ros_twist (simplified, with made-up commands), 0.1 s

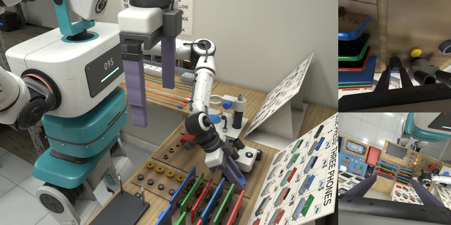R 383 -217 1256, 0 0 -100, 0 100 0, 128. L 560 37 825, 58 4 -81, -6 100 0, 28. Base. Camera 551 -603 1503, -29 78 -55, 94 33 -2

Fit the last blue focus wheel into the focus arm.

right_twist: {linear: {x: 0.000, y: 0.000, z: 0.000}, angular: {x: 0.00, y: 0.00, z: 0.00}}
right_gripper: {position: 0.128}
left_twist: {linear: {x: 0.000, y: 0.001, z: 0.090}, angular: {x: -0.11, y: 0.05, z: 0.00}}
left_gripper: {position: 0.017}
cmd_vel: {linear: {x: 0.000, y: 0.000}, angular: {z: 0.00}}
